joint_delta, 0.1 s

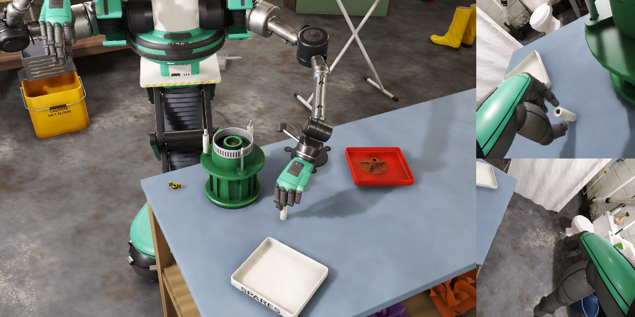R joints 80 73 -24 127 -92 110 -135, 362 -283 1240, 1 -1 -100, 100 0 1, 96, tips 15 -12 123, 21 106 124, 4 106 125, -13 107 122, -28 104 102. L joints 86 44 -97 60 116 -44 -42, 636 258 880, 0 0 -100, -70 71 0, 15, tips 14 -26 124, 15 -68 125, 6 -43 74, -10 -41 66, -22 -40 59. Torso joints 281. Base. Camera 1574 -7 1782, -78 11 -61, 13 99 1

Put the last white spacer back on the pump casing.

L495499501499499504498501t500500500i500500500m500500500r500500500l500500500 B500500500
